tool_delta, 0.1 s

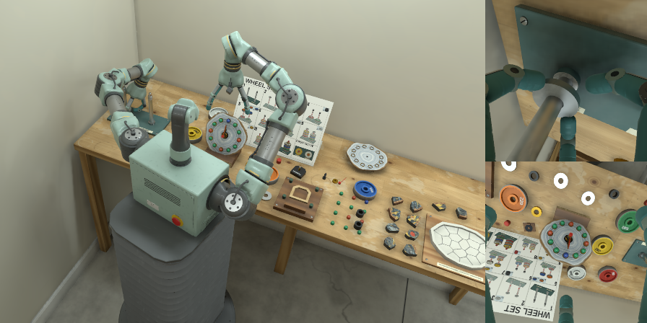R 46 1012 1339, 0 100 0, -84 0 55, 142, tips 0 -82 147, 71 41 147, -71 41 147. L -415 1365 1689, -40 91 -14, 85 42 30, 48, tips 0 30 136, 30 -14 136, -30 -14 136. Base. Camera 1409, 7 70 71, 100 -10 0

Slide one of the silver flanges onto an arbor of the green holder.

R500500500500500500500t500500500i500500500 L500504508500500500485t500502499i496499499m504500499 B500500500
